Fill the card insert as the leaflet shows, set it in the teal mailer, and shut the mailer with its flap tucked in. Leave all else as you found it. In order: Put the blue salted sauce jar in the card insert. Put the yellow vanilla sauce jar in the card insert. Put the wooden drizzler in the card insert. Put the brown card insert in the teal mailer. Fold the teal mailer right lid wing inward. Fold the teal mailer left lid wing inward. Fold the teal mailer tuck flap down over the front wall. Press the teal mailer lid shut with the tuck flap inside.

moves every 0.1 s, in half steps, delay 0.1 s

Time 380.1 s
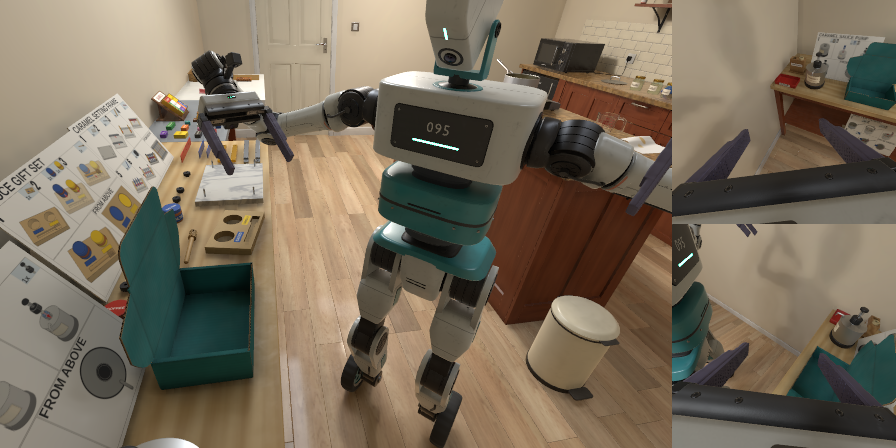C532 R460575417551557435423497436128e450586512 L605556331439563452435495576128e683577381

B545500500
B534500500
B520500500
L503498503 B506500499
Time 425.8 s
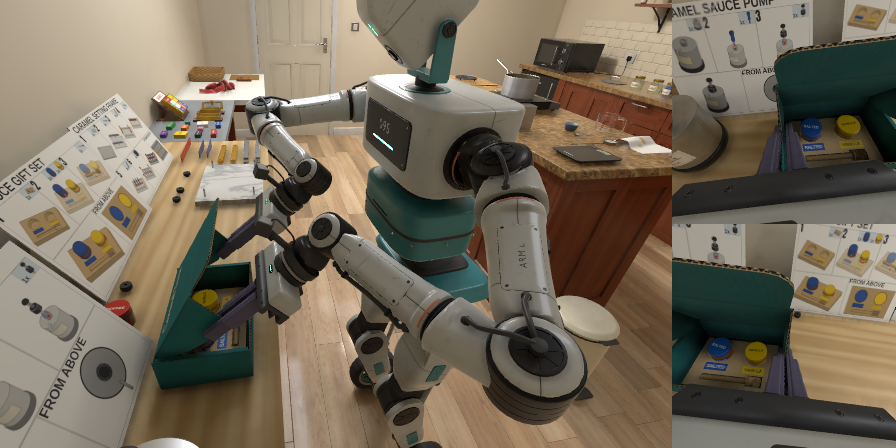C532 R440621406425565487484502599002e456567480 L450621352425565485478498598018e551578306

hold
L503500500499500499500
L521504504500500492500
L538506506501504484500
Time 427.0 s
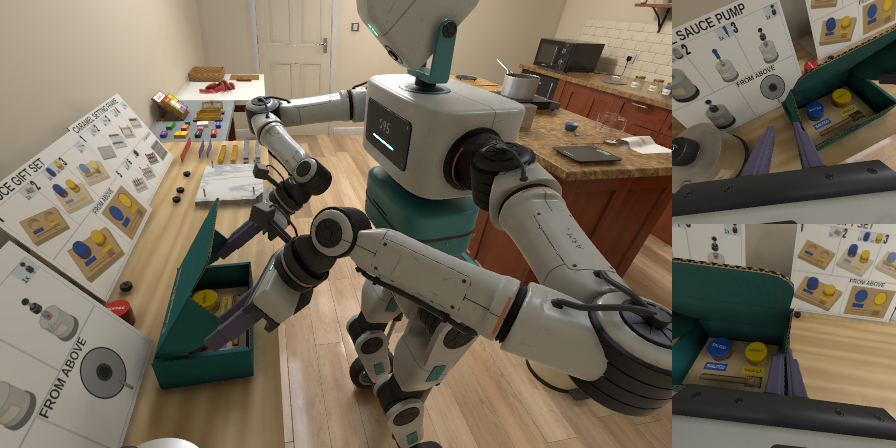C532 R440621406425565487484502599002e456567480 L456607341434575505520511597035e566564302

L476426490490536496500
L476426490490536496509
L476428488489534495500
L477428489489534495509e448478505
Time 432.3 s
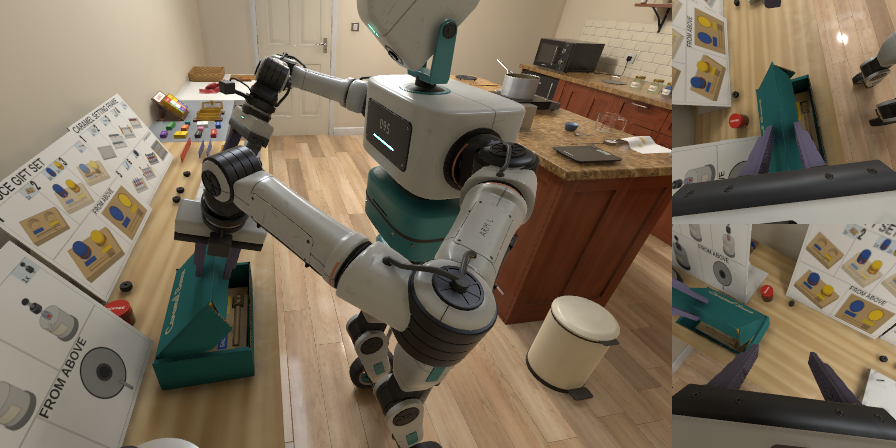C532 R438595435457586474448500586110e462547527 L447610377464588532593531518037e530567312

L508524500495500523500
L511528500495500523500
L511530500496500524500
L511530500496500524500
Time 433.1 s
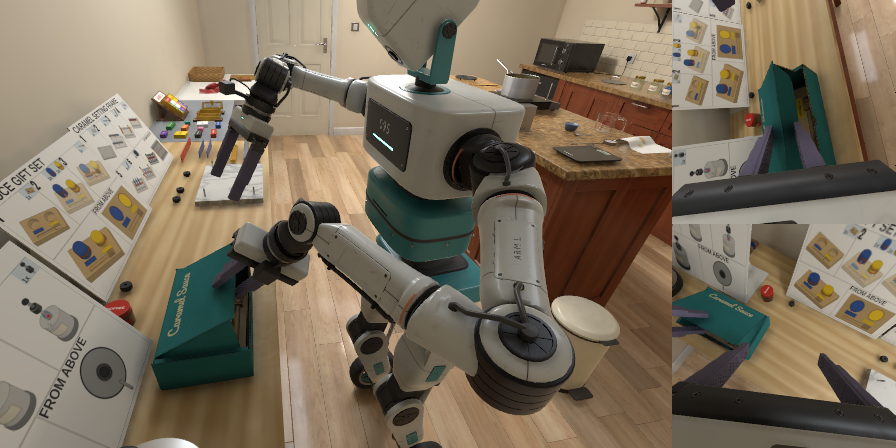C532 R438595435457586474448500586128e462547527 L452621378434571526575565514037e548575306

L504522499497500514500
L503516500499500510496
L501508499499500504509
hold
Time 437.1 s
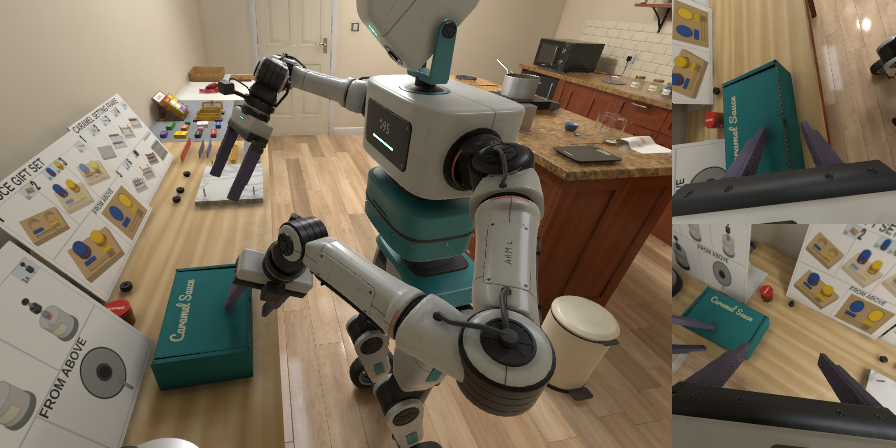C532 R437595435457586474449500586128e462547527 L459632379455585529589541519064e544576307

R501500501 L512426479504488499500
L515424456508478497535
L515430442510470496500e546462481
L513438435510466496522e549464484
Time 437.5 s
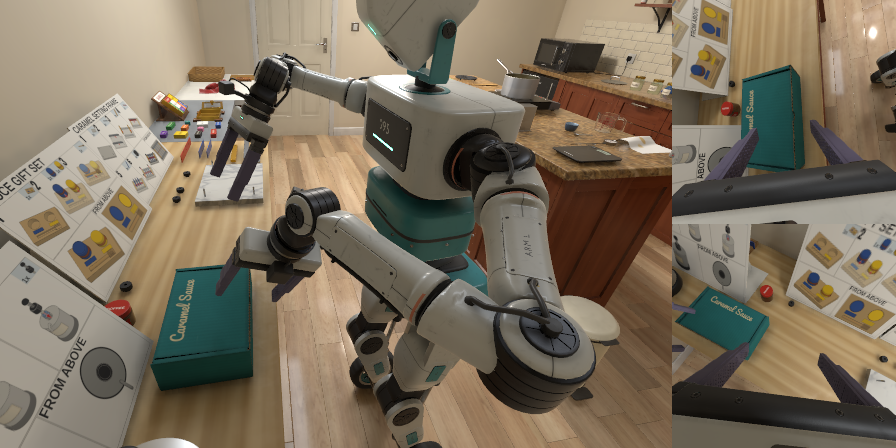C532 R438595435457586474449500586128e462547527 L462617372453584527587539531099e548571305

L513442435511466497500e551470488
L512446436510468498511
L510456446507474498500
L508468460506480497500
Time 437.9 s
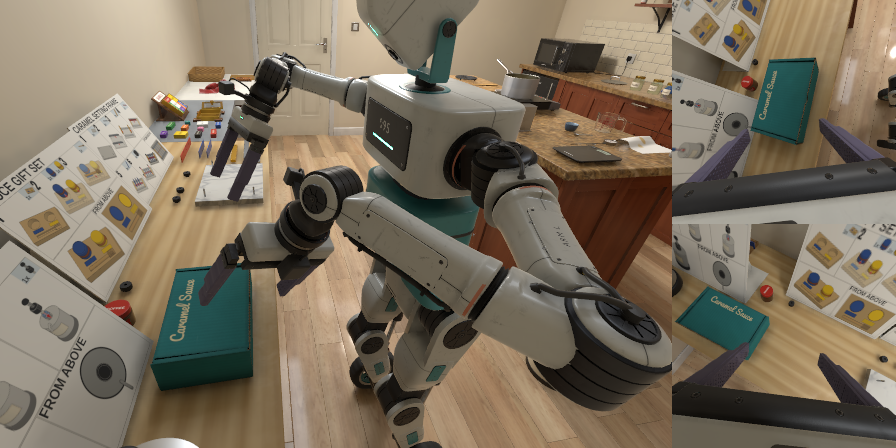C532 R438595435457586474448500586128e462547527 L465604356448583520575533557128e561563302

L503484480504488499500
L500496494
L500500500
hold
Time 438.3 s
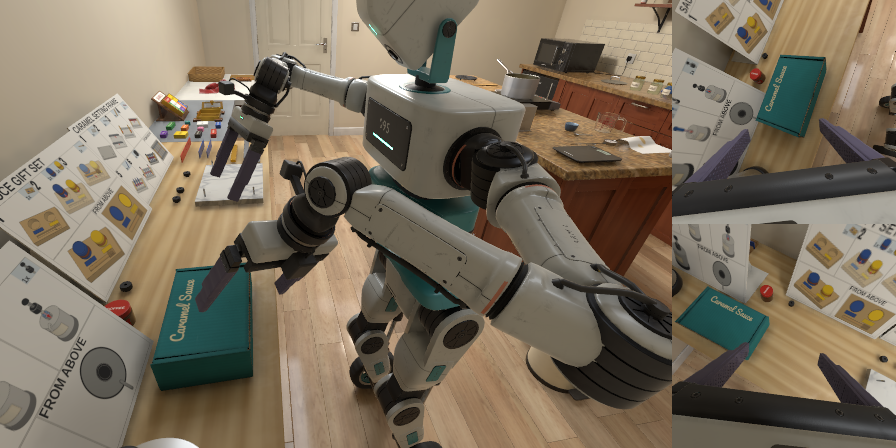C532 R438595435457586474449500586128e462547527 L466602354447583519572532562128e563562302

hold
hold
hold
hold
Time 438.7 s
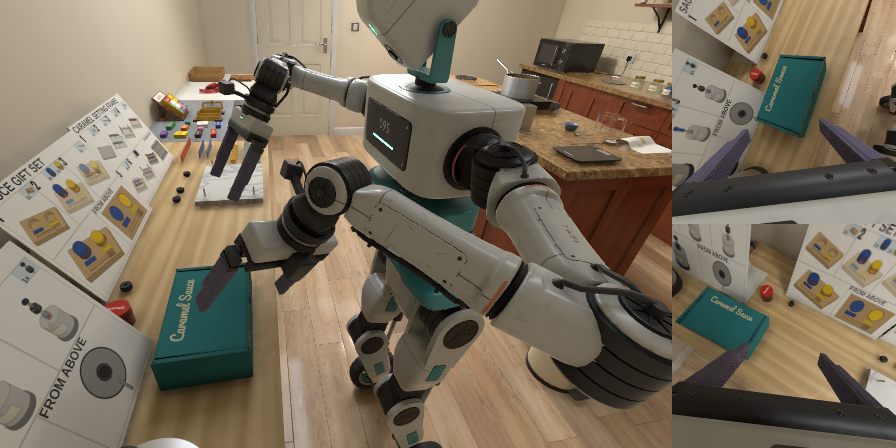C532 R438595435457586474449500586128e462547527 L466602354447583519572532561128e563562302

hold
hold
hold
hold
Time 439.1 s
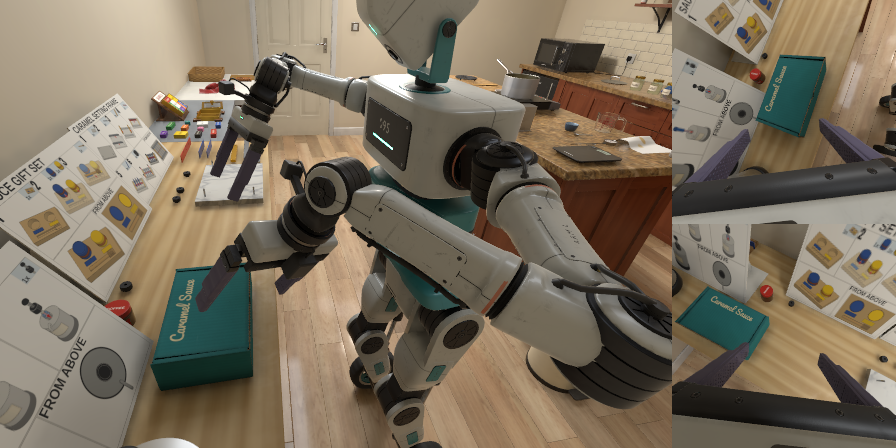C532 R438595435457586474449500586128e462547527 L466602354447583519572532561128e563562302

done
